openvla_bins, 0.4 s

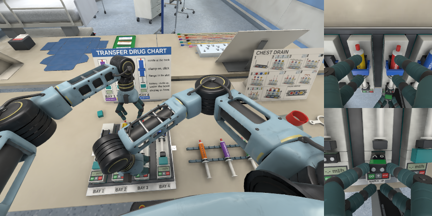R -88 224 472, 12 55 83, 99 -13 -6, 21, tips 19 -19 131, 19 19 131, -19 11 128, -19 -10 128. L -138 31 577, 1 82 57, 100 -4 4, 49, tips 19 33 131, 19 -32 131, -19 -32 131, -19 32 131. Base. Camera 612, 0 -61 -79

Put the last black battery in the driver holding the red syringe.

128 128 130 126 126 129 15 128 126 128 128 130 129 128 130 129 128 125 129 128 128 128 128 128 128 111 128 128 128 128 128 128 128 128 128 128 128 128 128 128 128
